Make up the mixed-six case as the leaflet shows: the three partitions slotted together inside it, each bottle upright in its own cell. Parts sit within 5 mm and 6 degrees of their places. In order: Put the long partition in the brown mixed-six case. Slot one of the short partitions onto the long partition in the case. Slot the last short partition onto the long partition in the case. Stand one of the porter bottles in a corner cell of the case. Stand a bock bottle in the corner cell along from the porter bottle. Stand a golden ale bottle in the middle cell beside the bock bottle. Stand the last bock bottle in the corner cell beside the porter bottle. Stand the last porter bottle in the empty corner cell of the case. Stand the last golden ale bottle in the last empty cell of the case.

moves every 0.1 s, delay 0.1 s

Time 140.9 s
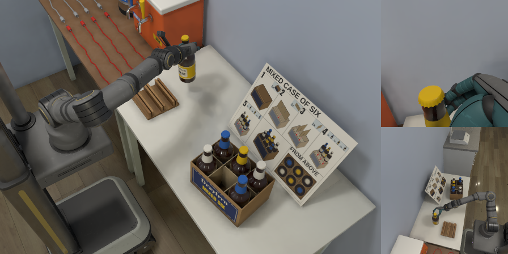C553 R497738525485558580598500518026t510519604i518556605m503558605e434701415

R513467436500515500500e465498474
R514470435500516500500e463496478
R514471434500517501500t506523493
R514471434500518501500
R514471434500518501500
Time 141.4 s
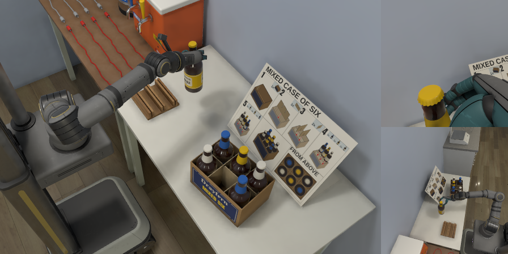C553 R504722497503558581600500497026t511519604i518557605m503558605e420702404

R514471435499518500500e471494493
R515470435499518500500
R515470435499519500500
R514470435500519500500
R514470435500519500500e484493502
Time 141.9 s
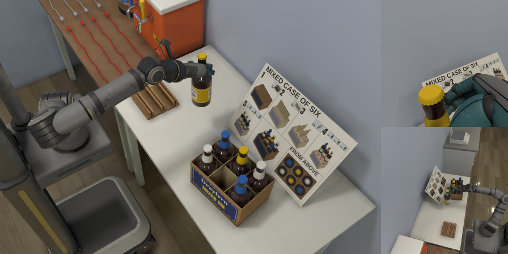C553 R511711469523559577596500471026t512519604i518557605m503558605e408700400

R514471435499518500500e488492504
R515471435499518500500e492491506
R515471435499518500500
R515472435499519500500
R514476435499519500500
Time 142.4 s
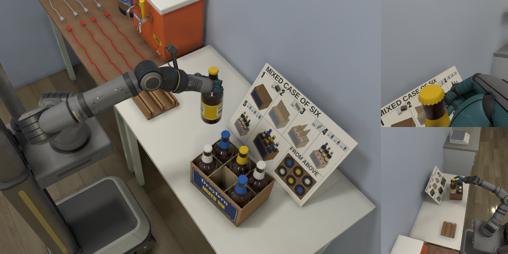C553 R518699442542560568585500447026t512519604i518557605m503558605e403698401

R514482435499518500500
R514493437500517500500
R514506441500516500500
R512522450499514500500e501500500
R510538460499512500500
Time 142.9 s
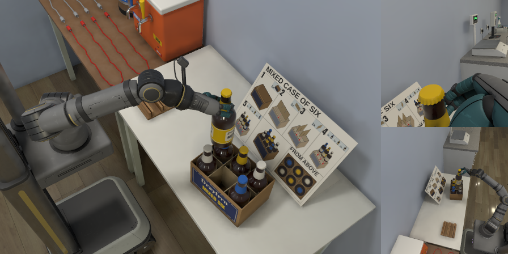C553 R524693417557560556570500429026t512519604i518557605m503558605e406697402

R506549472499509500500
R504553482500506500500
R501547491500504500500
R500536497
R500522500
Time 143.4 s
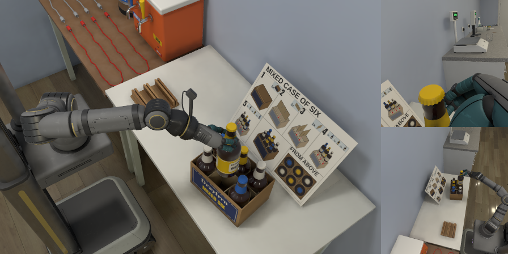C553 R528713402564560547559500419026t512519604i518557605m503558605e404698401

hold
R500502501
Rt506524492i499485495
hold
hold
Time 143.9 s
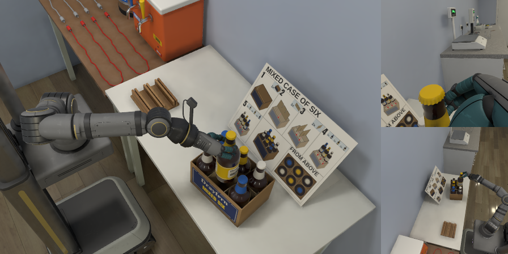C553 R528719402565561546558500419026t512519604i518557605m503558605e403698401

hold
hold
hold
R499497501
hold
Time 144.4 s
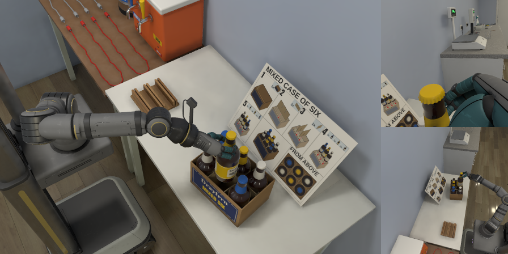C553 R528719402565561546558500419026t513519604i518557605m503558605e403698401

hold
hold
R499505502
R498512503
R498516503
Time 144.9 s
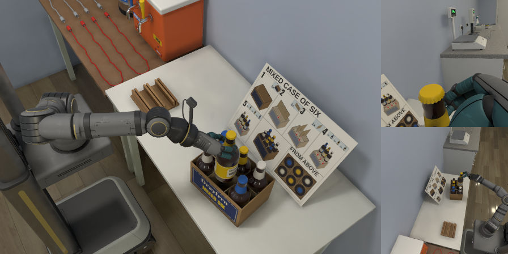C553 R528719402565561546558500419026t513519604i518557605m503558605e403698401

R498516501
R498515500
R498517499t504524492m501493498
R499522500
R500528501
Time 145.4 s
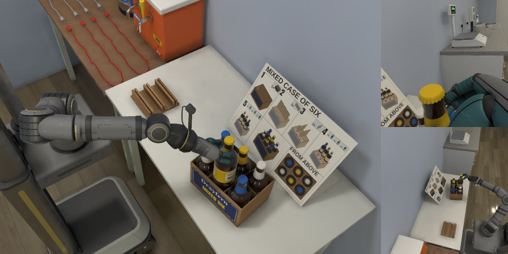C553 R528726402565561546558500419026t513519604i518557605m503558605e402698401

R501538501
R501545501
R500548500
R499547501
R498540501
